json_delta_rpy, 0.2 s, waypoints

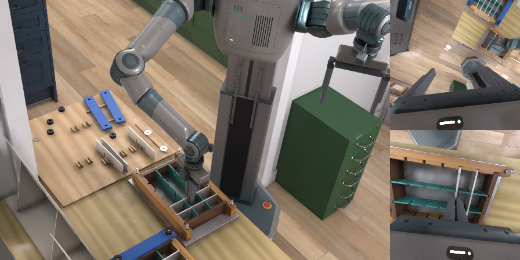R 585 -62 912, 0 -1 -100, 59 81 -1, 3. L 576 360 1453, 0 0 -100, 0 -100 0, 128. Base. Camera 1837 225 2320, -74 -17 -65, -28 96 7

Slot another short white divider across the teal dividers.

{"right": {"position": {"x": -0.6, "y": -0.4, "z": -3.6}, "rotation": {"roll": 0.0, "pitch": -0.1, "yaw": 0.0}, "grip": 0.00}, "left": {"position": {"x": -0.2, "y": -0.2, "z": 0.1}, "rotation": {"roll": 0.0, "pitch": 0.1, "yaw": 0.0}}, "base": {"forward": 0.0, "left": -0.1, "turn_left": 0.0}}
